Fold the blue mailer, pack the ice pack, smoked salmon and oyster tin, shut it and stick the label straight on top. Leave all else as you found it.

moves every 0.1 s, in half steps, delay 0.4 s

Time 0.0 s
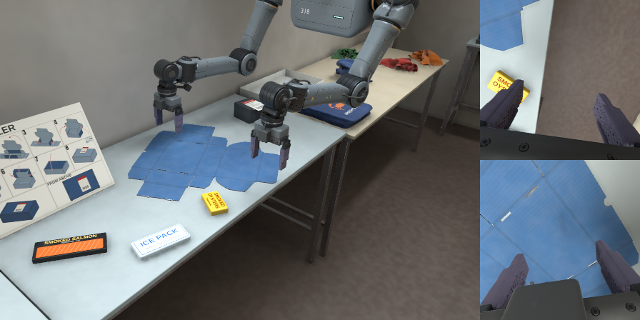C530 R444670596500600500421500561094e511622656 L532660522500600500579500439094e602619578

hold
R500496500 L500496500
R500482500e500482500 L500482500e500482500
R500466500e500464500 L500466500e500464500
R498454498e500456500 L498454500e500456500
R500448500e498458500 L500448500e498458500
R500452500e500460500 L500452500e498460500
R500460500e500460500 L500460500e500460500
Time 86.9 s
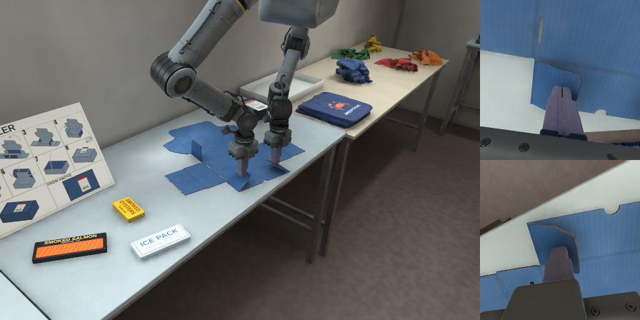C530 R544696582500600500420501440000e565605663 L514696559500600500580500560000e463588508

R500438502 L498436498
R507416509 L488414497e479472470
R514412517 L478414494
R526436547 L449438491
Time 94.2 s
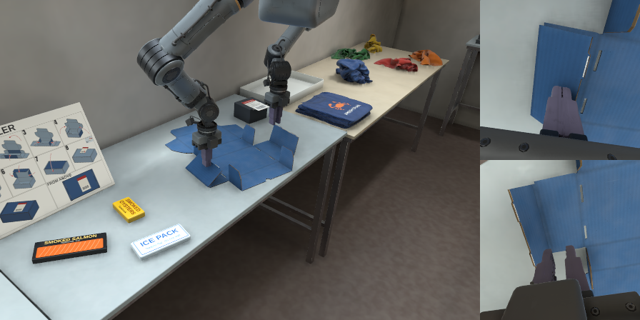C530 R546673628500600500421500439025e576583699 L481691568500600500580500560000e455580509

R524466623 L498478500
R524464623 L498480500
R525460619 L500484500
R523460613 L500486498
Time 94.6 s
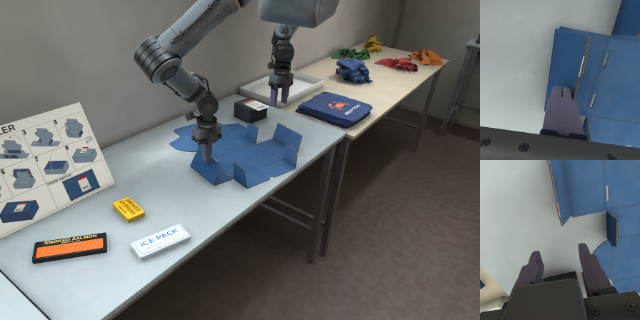C530 R552664656501600500421500439050e587558714 L481686568500600500580500560000e453578508

R519468592 L500486498
R516476568 L498488500
R507486537
hold
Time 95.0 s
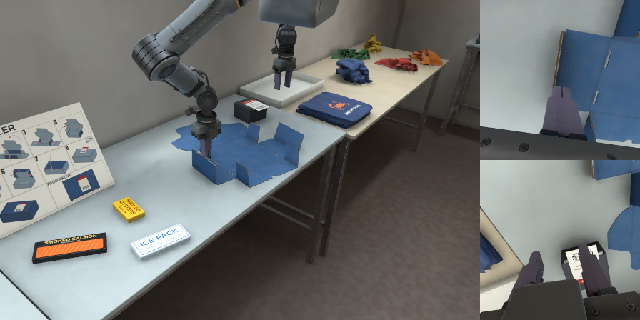C530 R557655683501600500421500439050e598534717 L481682568500600500580500560000e452577507

hold
hold
R502500500
hold
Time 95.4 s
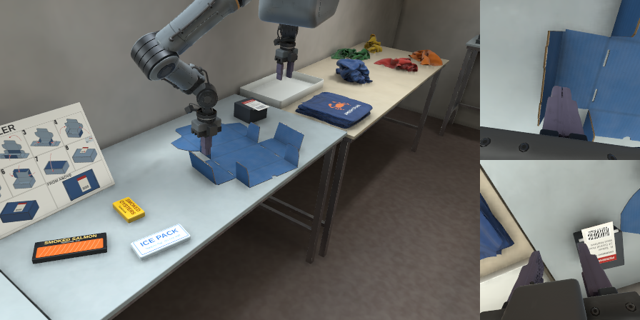C530 R560651695500600500421500439050e602522716 L481680568500600500580500560000e452576506

R500496500 L500494500e496492504
R500484500e502484498 L500482500e496480504
R500466500e504468498 L500466500e498468502
R500454500e504456498 L500456498e498460500
R500454500e502454498 L500456498e500460500
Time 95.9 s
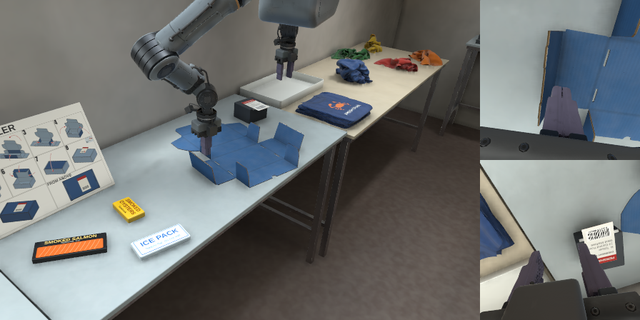C530 R560651695501600500421500439050e602522716 L481680568500600500580500560000e452576506

R500460500e500458500 L500458500e500462500
R500464500e500462500 L500462500e500464500
R500468500e500468500 L500468500e502466502
R500480500e498478502 L500482500e504472504
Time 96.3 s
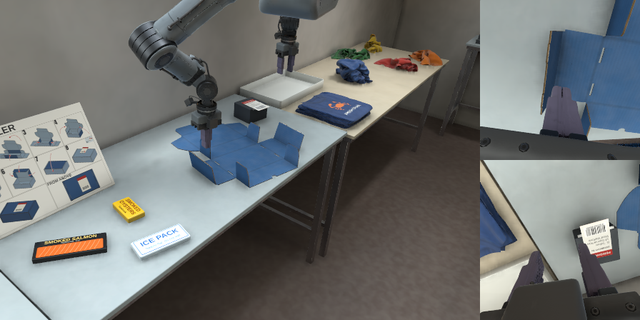C530 R560642695500600500421500439050e603515716 L481672568500600500580500560000e451569507

hold
hold
hold
hold
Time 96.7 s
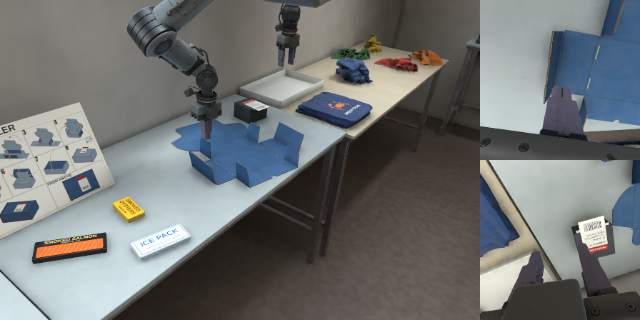C530 R560635695501600500421500439050e603507716 L481664568500600500580500560000e451561506

hold
B495501500
B483504500
B469508500
R504502496500500500500 B457510500
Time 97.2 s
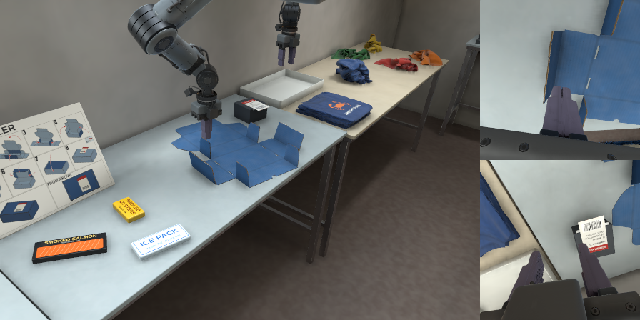C530 R560635695501600500421500439050e603506716 L481664568500600500580500560000e451560507

B450512500
B450512500
B457510500
B468507500
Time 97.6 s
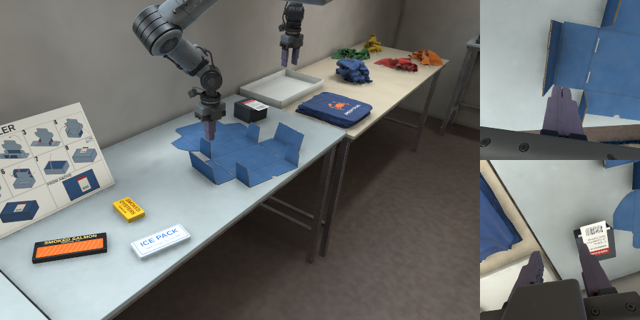C530 R565635691501600500421500439050e608506711 L486664564500600500580500560000e457559502

B484504500
hold
hold
hold
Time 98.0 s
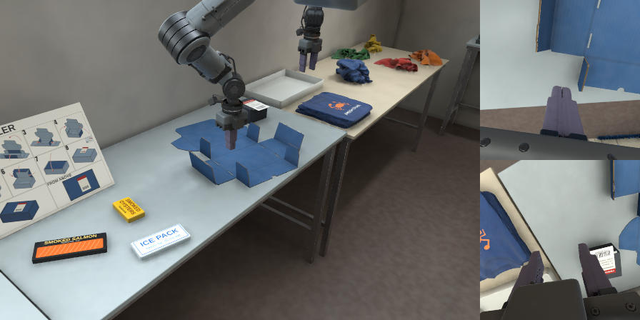C530 R583635677501600500421500439050e625506698 L504664550500600500580500560000e474559489

hold
hold
hold
hold
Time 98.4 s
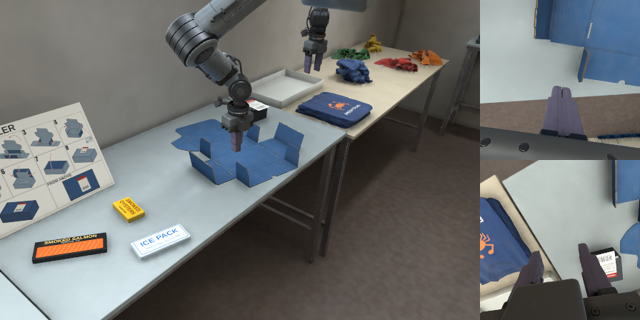C530 R586635675500600500421500439050e629506695 L506664548500600500580500560000e477559486

R498502500500502500500
R496506500500508500500
R492508501500512500500
R490512501498516500500
R486514501498522498500
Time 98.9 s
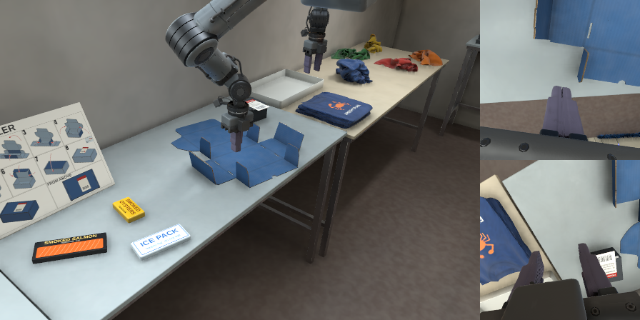C530 R586635675500600500421500439050e629506695 L507664548500600500580500560000e477559486

R484518500498526498500
R478520500498530500500
R476522500498536498500
R472526499498540498500
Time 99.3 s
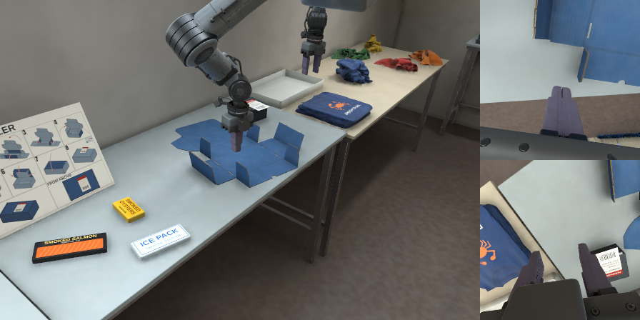C530 R584637675501600499414500448050e628508696 L507664548500600500580500560000e477559486

R470528497498542498500
R468528495498546496500
R462528494498550496500
R459530492498552496500
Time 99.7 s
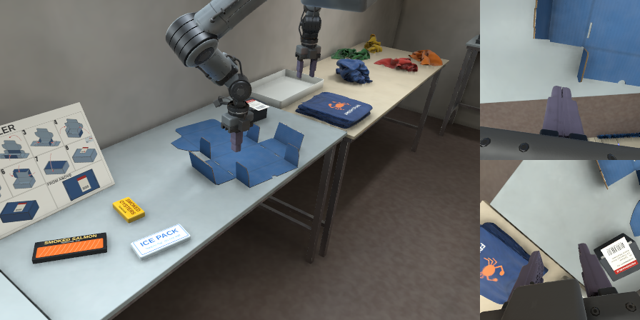C530 R579642675502600497404501472050e624514697 L507664548500600500580500560000e477559486

R457530490499554494500
R453530487499558494500
R451528485499560494500
R452528481499562492500e454544496
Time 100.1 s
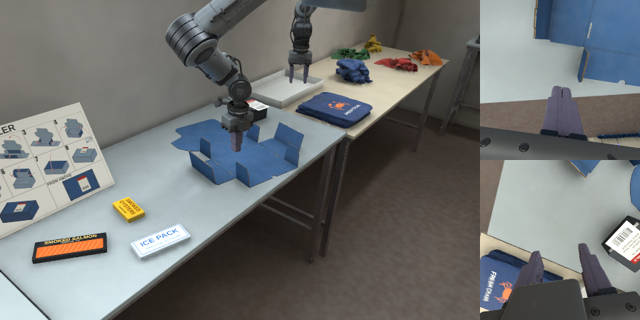C530 R571648674503600495400503508050e619524698 L507664548500600500580500560000e477559486

R448526479499564492500e450542493
R446524477499564490500e453544489
R448522473499564488500e453544485
R449520471499564488500e451542483
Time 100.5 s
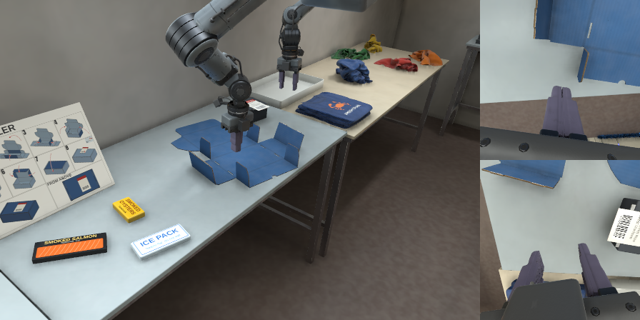C530 R561655671505600492414509550050e611535697 L507664548500600500580500560000e477559486

R449518469499564488500e451538483
R449516465501564488500e452538481
R449512463501562486500e452534479
R453510463501558486500e450532477
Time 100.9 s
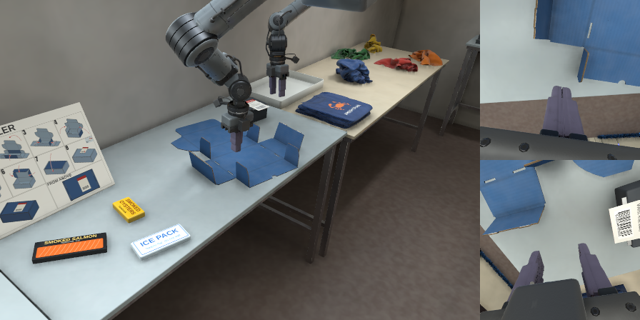C530 R549660665508599487449515585050e600545694 L507664548500600500580500560000e477559486

R455508464501556486500e452530475
R457506462502556484500e454528474
R459504462502552484500e456524474
R463502462501548486500e460520476
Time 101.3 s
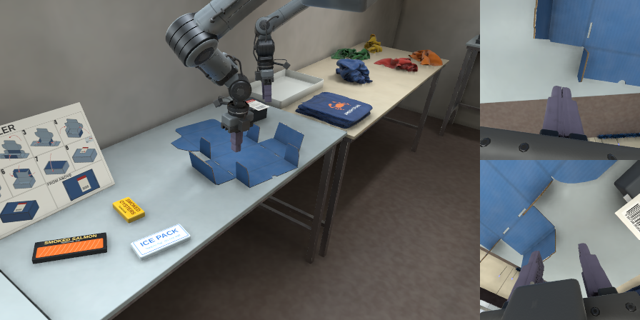C530 R538663657511598483496517598050e589553690 L507664548500600500580500560000e477560486

R467500463501544486500e462516478
R471498465501540486500
R473498469503536486500
R479498472503532488500
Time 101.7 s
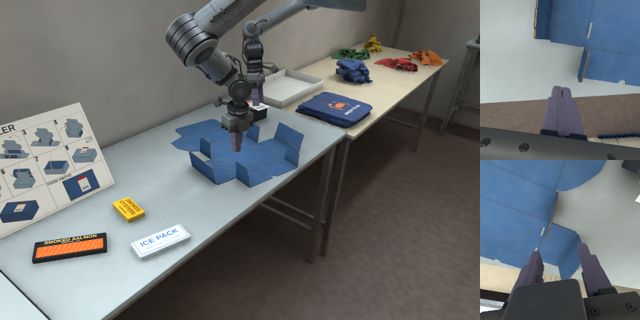C530 R529665648515597479538514591050e579559684 L507664548500600500580500560000e477559486

R480498474501528490500
R486498479501524490500e477504486
R488498483503520492500e479500490
R489498487503514494500
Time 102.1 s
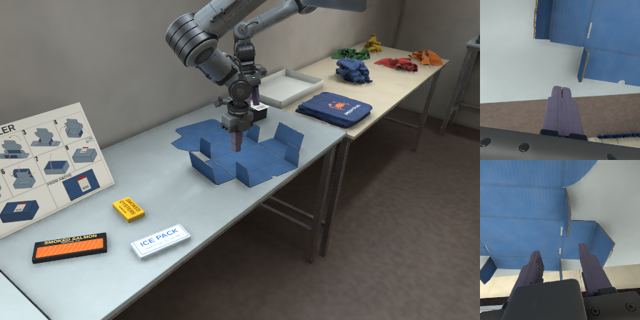C530 R522664641519595476565507576050e571563679 L507664548500600500580500560000e477560486

R493498489500510496500
hold
hold
hold
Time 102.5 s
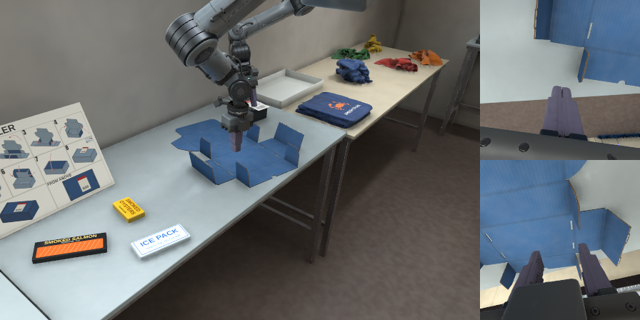C530 R519664636520594474577501564050e566564676 L507664548500600500580500560000e477559486

R500500498
hold
R500502500 L500500496502500502540
R500512500 L506502482513500509540
R500522498 L511502469523500516540e525486410
R502526496 L514502463526500519540e533484403
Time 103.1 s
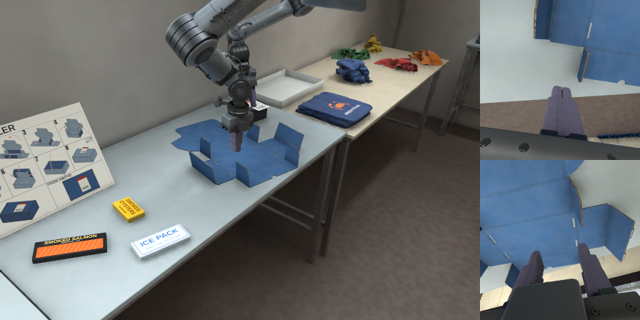C530 R518664635521594473579500561050e565565675 L507664548500600500580500560000e477559486

R502526500 L508508481526500519532e526488434
R500526504500502500500 L502514498526500521500e521500466
R498526502 L499516506528500521500e528516481
R500530500 L496528516532500523500e543538490
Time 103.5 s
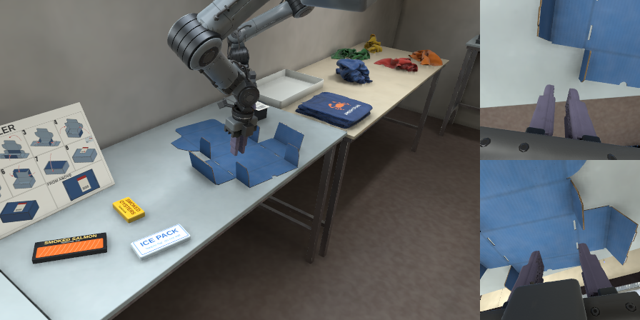C530 R518667635521594473579500561050e565565674 L508664543492599511580500560026e480558476

R500536498 L485546535539498530500e559566514
R502536502 L482554546541498532500e561576536
R500532502 L484548543537500530500
R498522500 L487532531528500523500
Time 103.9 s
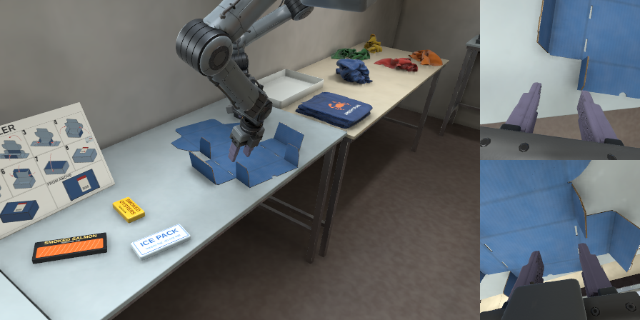C530 R518673635521594472580500561050e563567671 L509668543478593530580499560050e486558467

R500510500 L494514516515500511500
hold
hold
hold
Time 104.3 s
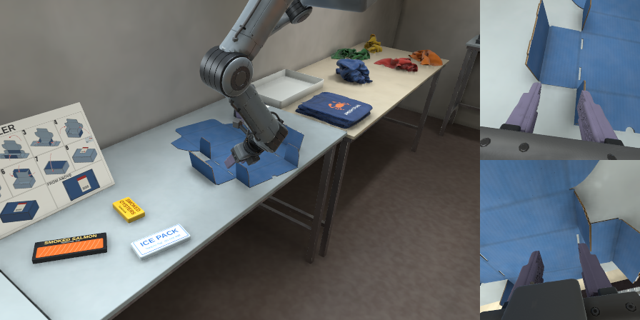C530 R518680635521594472580500561050e561570667 L505678551459574553579500561050e498572473

R516500518500498498500 L520500518
R531504535 L541502534500498500500
R534516539500498500500 L547516539500496500500
R526530527500496500500 L534534527
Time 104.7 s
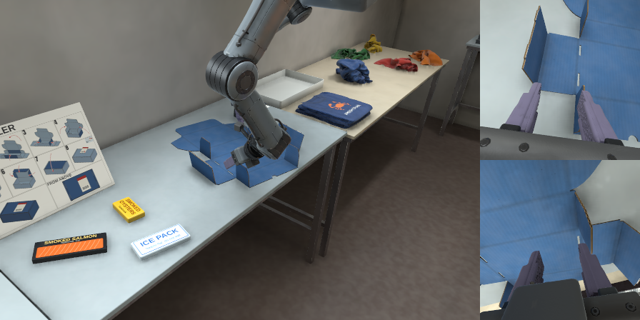C530 R519681635520594473580500561050e561570666 L505679552457570556579500561050e501575475

R513546511500498500500 L515552511
R504556502500500500496 L504562502500500500474
R500556498 L500562498
R498546500 L500552498498500498460
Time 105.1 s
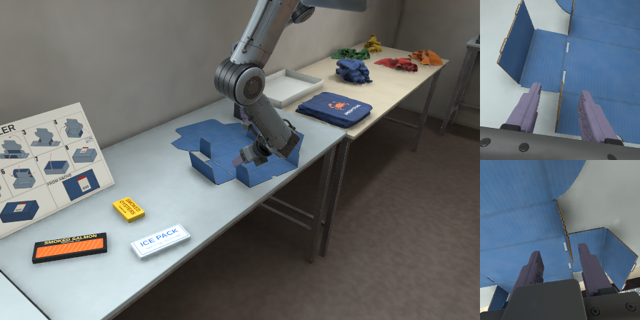C530 R524684642522594473578500562050e564570668 L513682559456570555578500562050e505580479

R498524502 L500528500498500498460
R498506502 L500508500500500500461
R500500500500500500496
L500500500
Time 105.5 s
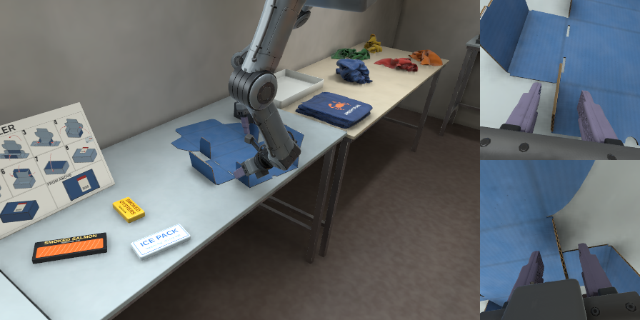C530 R526695643522594473578500562050e559573660 L514695560455570555578500563047e514586487

R500500498500500500496
hold
R500500500500500500496
hold
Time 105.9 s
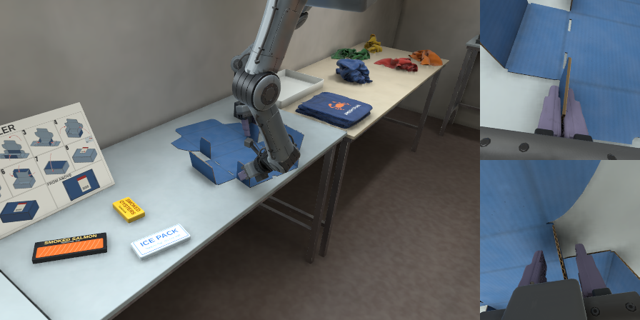C530 R525697643522594473578500562042e556574656 L514697560456571555578500563007e516587489

R500500500500500500496
hold
R500500500500500500496
hold
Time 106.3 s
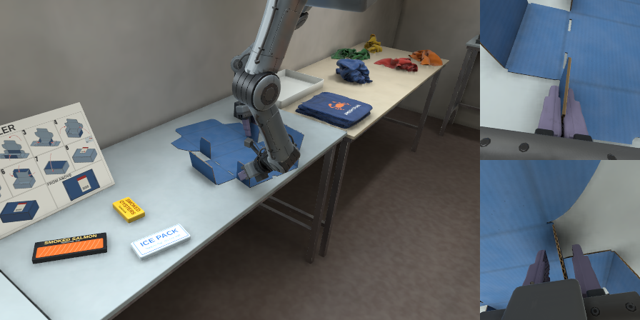C530 R525697643522594473578500562034e556574656 L514697560456571555578500563007e516587489

R500500500500500500496
hold
R500500500500500500496
hold
